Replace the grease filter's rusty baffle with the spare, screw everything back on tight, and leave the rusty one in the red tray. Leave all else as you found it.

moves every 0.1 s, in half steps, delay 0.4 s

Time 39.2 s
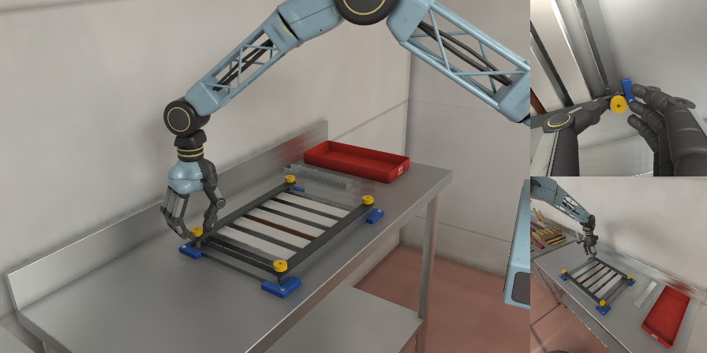C524 R451651522497600498411496454035t500469676i530527678m500528678r470528678e545519492

R500500500500598500500
R499502499500596500500
R499500499500596500500
R499498499501596499500
R499500499501596499500e480522451
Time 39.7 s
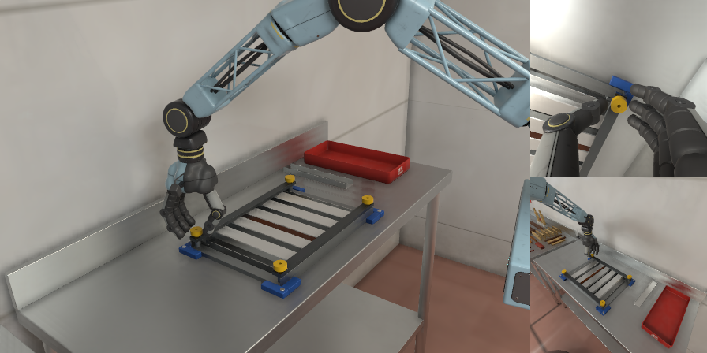C524 R451651522497600501408496540035t500469676i530527678m500528678r470528678e542519480

R499502499500596500500
R500500500500596500500
R500500500500594500500
R497500500500594500500
R497500500500596500500
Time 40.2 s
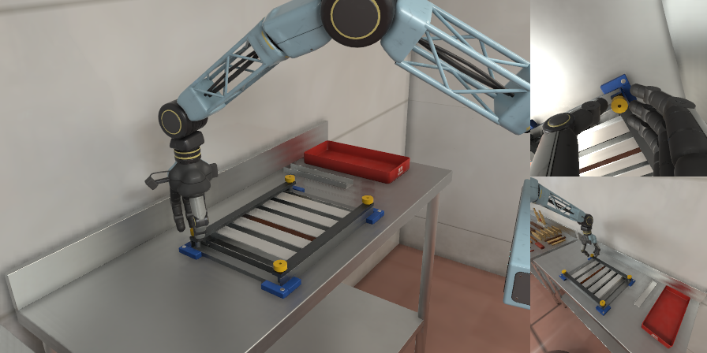C524 R451651521499600503471497596035t500469676i530527678m500528678r470528678e537523469

R499500501501596499500
R500500503501596499500e482530468
R500500500500596500500
R500502503500596500500
R500502503500596500500
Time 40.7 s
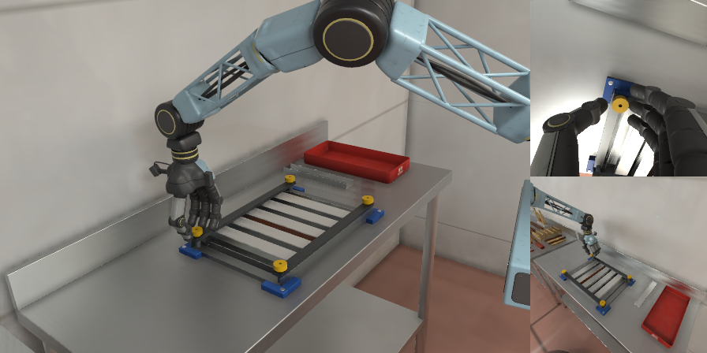C524 R450651521502600502553497585035t500469676i530527678m500528678r470528678e534529460

R500500503500596500500
R501498501500594500500
R501500501500590500500
R501500501500580500500e490524480
R501500501500560500500
